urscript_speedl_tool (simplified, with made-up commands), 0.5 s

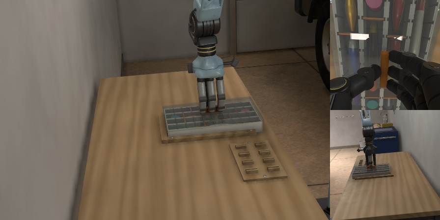R 106 650 1579, 3 100 -4, 8 -4 -100, 9, tips 0 -18 175, 30 14 178, 0 14 178, -30 13 178. Camera 723, -3 38 92, 100 7 0

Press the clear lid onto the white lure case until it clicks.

speedl(in_tool([0.001, -0.002, 0.011, -0.05, -0.02, 0.00]), a=5)
rq_move(255)
set_thumb([0.000, 0.000, 0.000])
set_index([0.000, 0.000, 0.000])
set_middle([0.000, 0.000, 0.000])
set_ring([0.000, 0.000, 0.000])
